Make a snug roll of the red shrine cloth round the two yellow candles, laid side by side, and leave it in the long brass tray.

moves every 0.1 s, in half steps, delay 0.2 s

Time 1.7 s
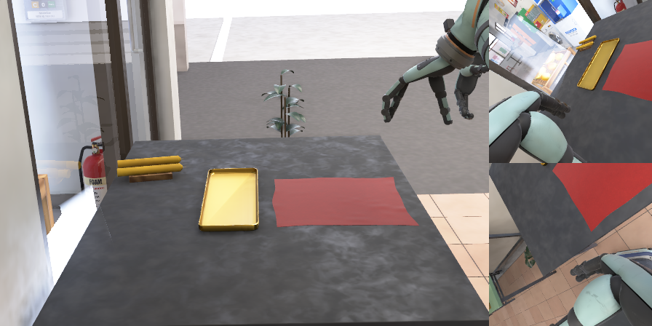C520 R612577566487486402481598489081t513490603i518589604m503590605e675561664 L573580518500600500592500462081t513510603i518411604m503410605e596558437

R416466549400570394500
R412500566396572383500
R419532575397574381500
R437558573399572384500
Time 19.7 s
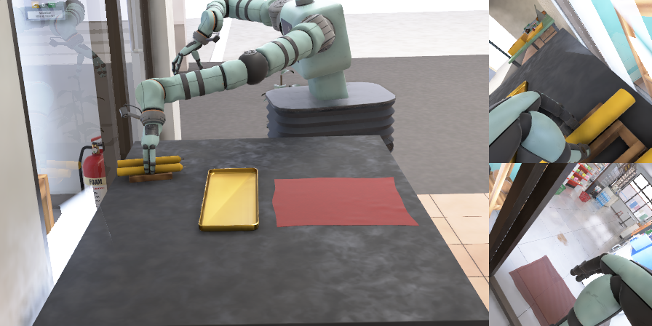C520 R446623834500600500403500476081t513490603i518589604m503590605e479573914 L434646644492600499483500599018t513478605i518448606m504447605e504591693

L506456501
L525446494500494500500m500504499
L554460487500486500500
L577478478500478500500
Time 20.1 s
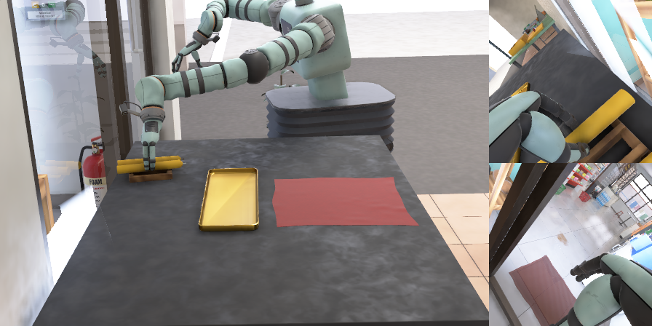C520 R446623834500600500403500476081t513490603i518589604m503590605e479573914 L434641644492600499483500599017t513477605i517448606m504447605e507588690

L592490470500472500500e555482462
L599496468500468500500
L603498467500468500500
L603498467501470498500
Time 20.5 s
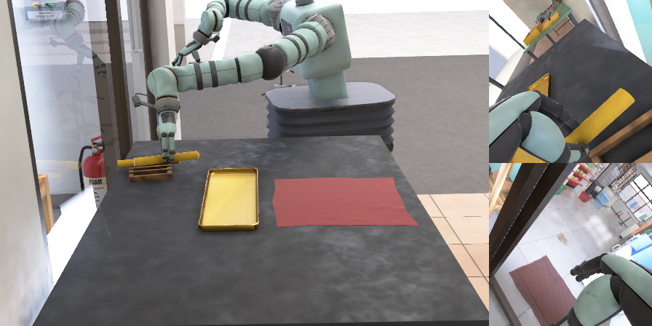C520 R446623834500600500403500476081t513490603i518589604m503590605e479573914 L451637638492600497466500594017t513477604i517448606m503447605e521584681

L601496468501470498500
L601496468500468500500
L603498467500468500500
L601498468502468500500
